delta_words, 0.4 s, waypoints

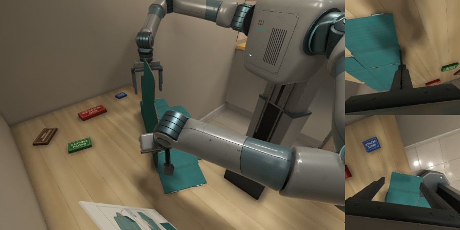R -124 443 870, 0 100 0, 95 0 32, 125. L -54 468 446, -23 82 53, -95 -7 -31, 2. Base. Camera 1405, 1 57 82, 100 -2 0

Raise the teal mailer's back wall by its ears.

R right 49 down 7 near 39 tipnear 7 tipleft 1 L left 15 down 2 near 4 tipaway 5 tipright 17 close 2 B500500500
